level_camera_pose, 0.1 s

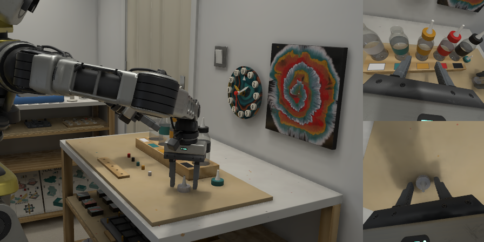R 21 414 1090, -1 100 0, -98 -1 18, 53. L -83 309 1349, 79 57 24, 29 0 -96, 61. Base. Camera 448, 1 21 98, 100 -3 0
R505603523499600500402499518053 L479577587579557524529500404061 B500500500

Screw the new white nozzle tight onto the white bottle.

R505605523499600500402499518053
